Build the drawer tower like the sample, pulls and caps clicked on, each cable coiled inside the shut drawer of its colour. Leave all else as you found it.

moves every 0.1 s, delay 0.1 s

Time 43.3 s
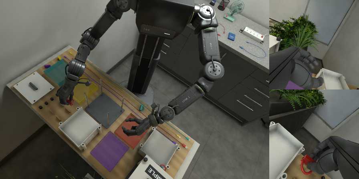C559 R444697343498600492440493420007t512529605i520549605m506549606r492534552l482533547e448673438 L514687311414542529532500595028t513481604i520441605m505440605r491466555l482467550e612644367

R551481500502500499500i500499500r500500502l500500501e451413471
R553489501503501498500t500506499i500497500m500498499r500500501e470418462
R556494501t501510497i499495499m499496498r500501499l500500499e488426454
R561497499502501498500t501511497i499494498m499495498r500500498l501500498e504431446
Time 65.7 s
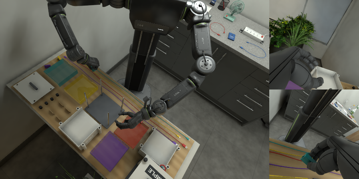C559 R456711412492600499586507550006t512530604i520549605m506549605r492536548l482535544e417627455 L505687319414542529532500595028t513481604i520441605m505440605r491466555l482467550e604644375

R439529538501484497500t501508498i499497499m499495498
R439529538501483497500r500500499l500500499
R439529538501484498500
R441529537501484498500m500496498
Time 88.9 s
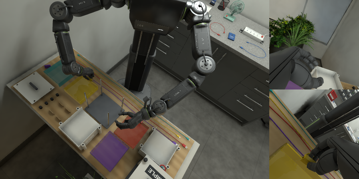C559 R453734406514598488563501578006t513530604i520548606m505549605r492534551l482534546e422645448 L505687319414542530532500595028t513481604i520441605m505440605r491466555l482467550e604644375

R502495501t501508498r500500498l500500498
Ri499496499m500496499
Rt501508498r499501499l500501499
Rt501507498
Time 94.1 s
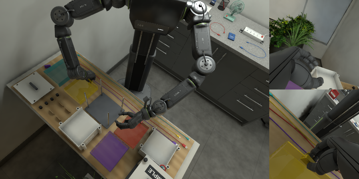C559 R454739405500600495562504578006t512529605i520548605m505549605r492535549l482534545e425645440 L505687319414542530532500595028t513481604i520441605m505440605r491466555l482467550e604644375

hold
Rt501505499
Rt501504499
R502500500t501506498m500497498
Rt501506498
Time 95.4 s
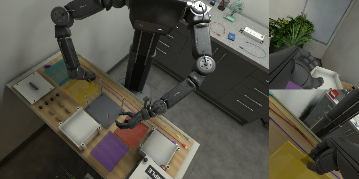C559 R454739405500600495562504578006t513529604i520548605m505548605r491536548l482535544e425646439 L505687319414542529532500595028t513481604i520441605m505440605r491466555l482467550e604644375

Rt501512496i499494498m500494497r500499502l501499502
Rt503525489i498488495m500489494
Rt505535480i497482491m499483490r500500499l500501500
Rl500501499
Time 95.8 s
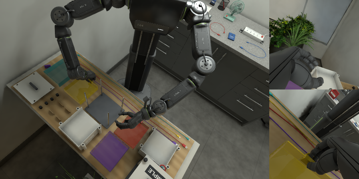C559 R454739405500600495562504578005t513530604i520548605m506548605r491535550l482534545e425646439 L505687319414542529532500595028t513481604i520441605m505440605r491466555l482467550e604644375

R501500501t505534480i498482491m498483490l500500498
Rr500501498l500500498
R501501501
R501503501
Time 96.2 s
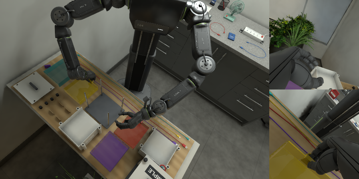C559 R454739405500600495562504578003t512531604i518548605m505548604r491535548l482534543e425646439 L505687319414542530532500595028t513481604i520441605m505440605r491466555l482467550e604644375

R501505501
R501507501
R501510501
R500511501
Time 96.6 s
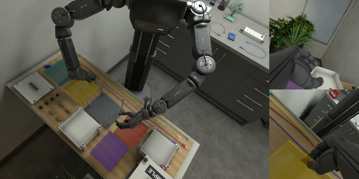C559 R454740404500600495562504578003t512531604i519547605m505547604r491536547l482535543e425646439 L506687319414542529532500595028t513481604i520441605m505440605r491466555l482467550e604644375

R500512501
Rm499485492
R499511500
hold
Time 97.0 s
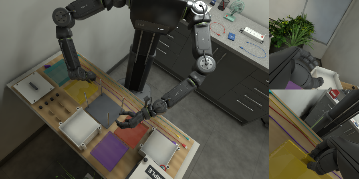C559 R455741405499600495563504578003t512530604i519546604m505546603r491536547l482535543e426647438 L506687320414542529533500595028t513481604i520441605m505440605r491466555l482467550e603644375

hold
R500511500
R500512500
hold
R499513500
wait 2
R499513500
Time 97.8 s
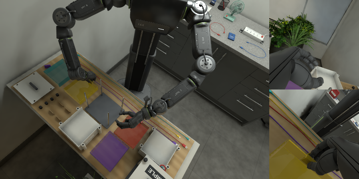C559 R455741405499600495562504578003t512530604i519546604m504546602r491536547l482535543e426647438 L506687320414542529532500595028t513481604i520441605m505440605r491466555l482467550e603644375

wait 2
R500511500
R500509500
R500505500
R500502501
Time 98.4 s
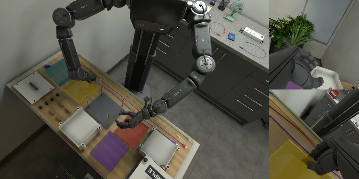C559 R455741405499600495562504578003t512530604i519546604m504546602r491536547l482535543e426647438 L506687319414542529532500595028t513481604i520441605m505440605r491466555l482467550e603644375

R501500501
R501499501t504528487i498488495m500489495
Rt501510497i499496499m500496499
Rt500499500i500500499m501500500
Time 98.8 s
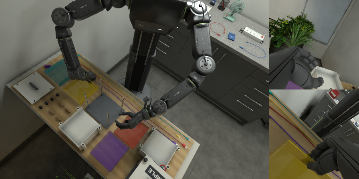C559 R455740405500600495562504578004t512529604i518546604m503546603r491536547l482535543e425647439 L506687319414542529532500595028t513481604i520441605m505440605r491466555l482467550e604644375

Rt500499500i500501500m501501500
Rt500499499i500502499m500502499
R501500500t500499499i500502500m500502499
Rt500497500i500503500m500503500
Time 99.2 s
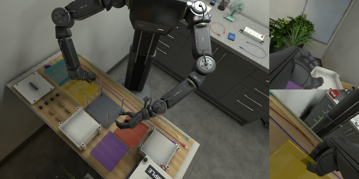C559 R455740405500600495562504578009t512527604i518548604m504548603r491536547l482535543e425647439 L506687319414542529532500595028t513481604i520441605m505440605r491466555l482467550e604644375

hold
R502498501t501495500i500504500m500505501r500499501l500500501
R502495501i501504501m501505501r500499504l501498502
R501491501t501498500i501504501m501504501r500499503l501498504
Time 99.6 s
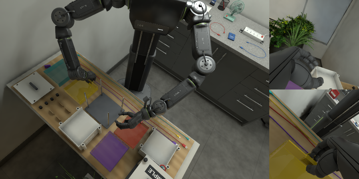C559 R455740405500600495562504578016t512523604i519552604m504552603r491535548l481535543e425647439 L505687319414542529532500595028t513481604i520441605m505440605r491466555l482467550e604644375

R501485501i501503501m501503501r500499505l500499503
R501480501i501502500r500499504l500500502
R501479501m500501501r500499504l500500501
R501482501i500501500r500500502l501500501e496490502
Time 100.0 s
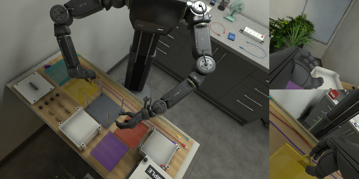C559 R455734405499600495562504578021t513522604i520556605m505556605r492534554l482533547e423644441 L505687319414542530533500595028t513481604i520441605m505440605r491466555l482467550e604644375

R501488501r500500502l500500501e498493499
Rr500500501l500500501
R501497501l500500501
Rl501500501
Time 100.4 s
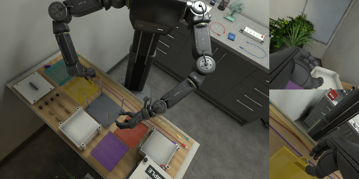C559 R455731405500600495562504578022t513522604i520556605m505556605r492534555l482533548e423641442 L505687319414542529532500595028t513481604i520441605m505440605r491466555l482467550e604644375

Rl501500501
Rl500500502
hold
R501499500500501500500l500500501 L502498501t500499500i500501500m500501500
R502495499500504500500 L502492501t500495499m500503499
R502489496500509500500 L501484501t500499500m500501500
R502479492500518500500 L501469501t500495499i500502500m500503499e503471493
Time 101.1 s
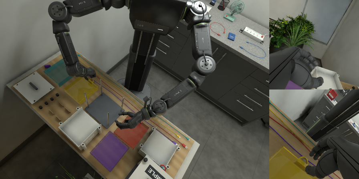C559 R455730404500600495564504577022t513522604i520556605m505556605r492534556l482533550e422641442 L506686319414542530532500595026t513480604i520441605m505441605r491466555l482467550e604643374

R502469488500527500500 L501455502t500502501i500500501m500499501e504457491
R502459484501535500500 L502440502e504443491
R503453481501541499500 L502433502i500499500e503438495
R503450479501544499500 L502437502t500501500e500443498
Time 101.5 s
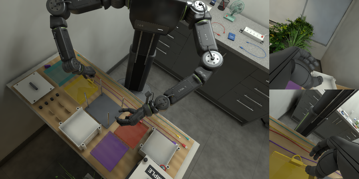C559 R455721400498600496583504556022t513522604i520556605m505556605r492534556l482533550e420637446 L505672319414542529532500595025t513479604i520442606m505442605r491466555l482467550e606630372

R503449478500545499500 L502448501e498454501
R503448478500546499500 L502464501e496467502
R503448478500546499500 L502478501
R503448479500546499500 L502489501
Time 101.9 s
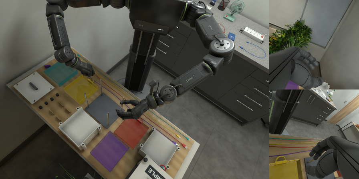C559 R455703392497600498600503504022t513522604i520556605m505556605r492534556l482533550e417629455 L505653319414542529532500595026t513480604i520442605m505441606r491466555l482467550e607612372

R503449479500545499500
R503448479500545498500
R503449478500546498500
R502449478499546499500
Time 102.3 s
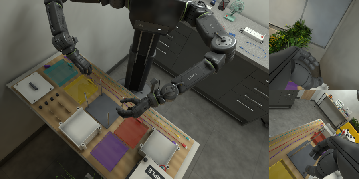C559 R456685385497600500587502451022t513522604i520556605m505556605r492534556l482533550e417624464 L506651319414542529532500595026t513480604i520441605m505441606r491466555l482467550e607610372

R502448479499546499500
R503448479499545499500
R503450479499544498500
R503456481499540499500
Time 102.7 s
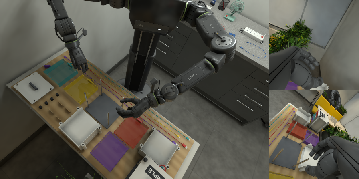C559 R456667377498600501548502412022t513522604i520556605m505556605r492534556l482533550e417622465 L505651319414542530532500595026t513480604i520441605m505441606r491466555l482467550e607610372

R502463485498533499500
R502475490499523500500
R502485495499514500500
R502492499 L501499502
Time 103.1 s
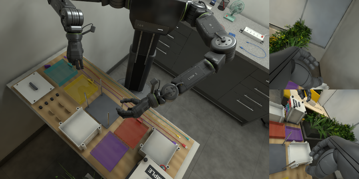C559 R457653371500600500508500400022t513522604i520556605m505556605r492534556l482533550e417621458 L506651319414542529532500595026t513480604i520441605m505441606r491466555l482467550e607610372

hold
hold
hold
hold
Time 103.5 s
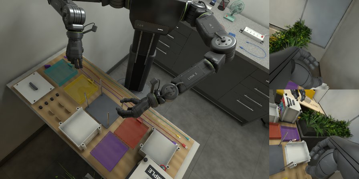C559 R457652370500600500503500400022t513522604i520556605m505556605r492534556l482533550e417621457 L505651319414542529532500595026t513480604i520441605m505441606r491466555l482467550e607610372

hold
hold
L503499501
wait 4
B501505495
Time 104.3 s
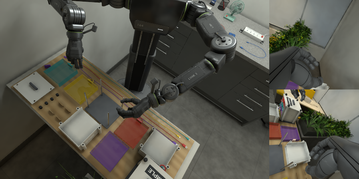C559 R457652370500600500503500400022t513522604i520556605m505556605r492534556l482533550e417621457 L506651319414542530532500595026t513480604i520441605m505441606r491466555l482467550e607610372

B502513486
B503523475
B505532465
B507540456
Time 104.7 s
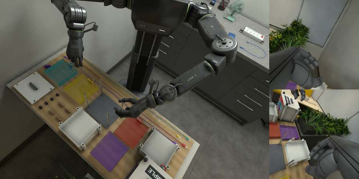C559 R457652373500600500497500400022t513522604i520556605m505556605r492534556l482533550e421621460 L503651320416543534538500593026t513480604i520441605m505441606r491466555l482467550e608610368

B508547448
B510554441
B511559435
B512562431
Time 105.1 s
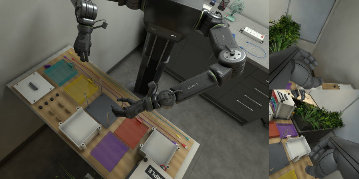C559 R464652382500600500481500402022t513522604i520556605m505556605r492534556l482533550e440621473 L500650321423542547552500585026t513480604i520441605m505441606r491466555l482467550e611610353

B513564428
B514566427
B513566427
B513565428
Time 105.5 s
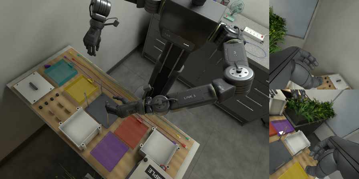C559 R473652391500600500460500408022t513522604i520556605m505556605r492534556l482533550e469621486 L495650324435542563570500572026t513480604i520441605m505441606r491466555l482467550e609610332

B512562431
B511558436
B510552442
B509546449
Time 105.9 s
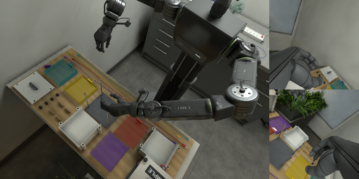C559 R483651398500600500442500418022t513522604i520556605m505556605r492534556l482533550e499621492 L491651328449542575583500556026t513480604i520441605m505441606r491466555l482467550e604610312

B507539458
B505531467
B503522476
B501512486
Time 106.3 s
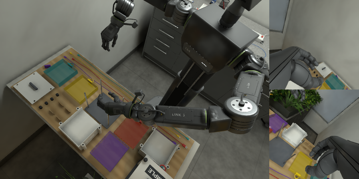C559 R490651400500600500432500427022t513522604i520556605m505556605r492534556l482533550e521621492 L489651330459542581589500545026t513480604i520441605m505441606r491466555l482467550e598610298

hold
hold
hold
hold
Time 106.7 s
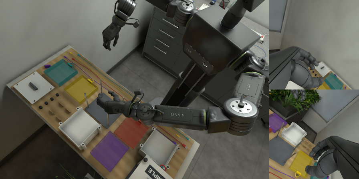C559 R490652402500600500432500427022t513522604i520556605m505556605r492534556l482533550e523621492 L489650331460542581590500544026t513480604i520441605m505441606r491466555l482467550e598610298

hold
hold
hold
hold
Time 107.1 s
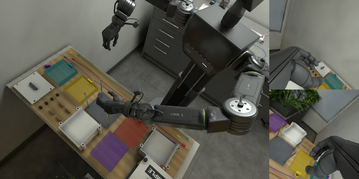C559 R490652401500600500432500427022t513522604i520556605m505556605r492534556l482533550e522621492 L489651331460542581590500544026t513480604i520441605m505441606r491466555l482467550e598610298

hold
hold
hold
hold
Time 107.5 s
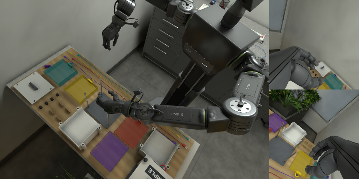C559 R490652402500600500432500427022t513522604i520556605m505556605r492534556l482533550e523621492 L488651331460542581590500544026t513480604i520441605m505441606r491466555l482467550e598610298

hold
R502502500 L502502500
R502507500e499509499 L502507500e498509501
R502515500e499516498 L502515500e498517501
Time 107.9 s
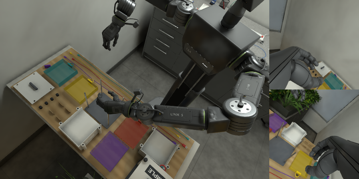C559 R490652402500600500432500427022t513522604i520556605m505556605r492534556l482533550e523621492 L489651331460542581590500544026t513480604i520441605m505441606r491466555l482467550e598610298

R502523500e499523498 L502523500e498524501
R501528499e499525499 L502529500e498529501
R501529500e499527499 L502530500e498530501
R502527500e499527499 L502527500e498529501
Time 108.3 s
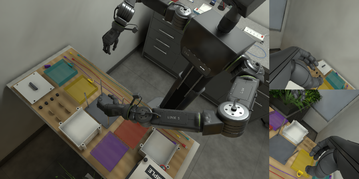C559 R490662402500600500432500427022t513522604i520556605m505556605r492534556l482533550e523630492 L489661331460542581590500544026t513480604i520441605m505441606r491466555l482467550e598620297

R502526500e499527499 L502525500e498528501
R502525500e499527498 L502525500e498527501
R502523500e498525498 L502523500e498525501
R502521500e498523498 L502521499e498523501
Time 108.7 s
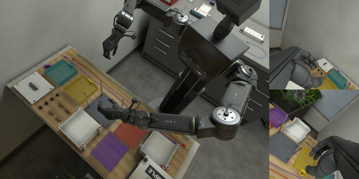C559 R490670402500600500432500427022t513522604i520556605m505556605r492534556l482533550e523637492 L489669331460542581590500544026t513480604i520441605m505441606r491466555l482467550e598627297

R502520499e498522498 L502520499e499521501
R502521499e499522498 L502521499e499522501
R502521500e499521498 L502520500e498522501
R502519500e499520499 L502519500e498520502
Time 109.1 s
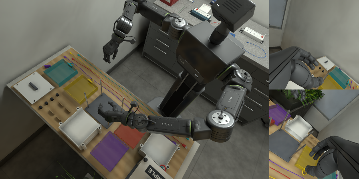C559 R490678402500600500432500427022t513522604i520556605m505556605r492534556l482533550e523645492 L489677331460542581590500544026t513480604i520441605m505441606r491466555l482467550e598635297

R501520500e499523499 L502521500e499522501
R501520500e499523498 L502521500e499523501
R502518500e498522498 L502518500e499520501
R502511500e498517498 L502511500e499514502
